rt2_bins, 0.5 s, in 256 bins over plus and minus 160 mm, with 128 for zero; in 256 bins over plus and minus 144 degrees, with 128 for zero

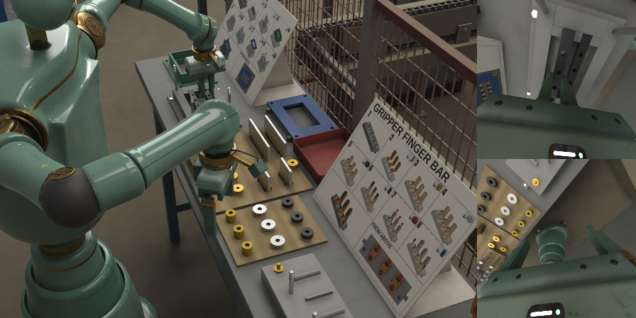R 472 -245 220, -1 -1 -100, -17 -98 1, 110. L 349 449 60, 1 0 -100, -91 -41 -1, 16. Base. Camera 607 -1144 1041, -8 79 -61, 100 9 -2

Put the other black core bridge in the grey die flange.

0 128 128 128 128 128 128 0 129 129 124 126 135 128 255 128 128 128
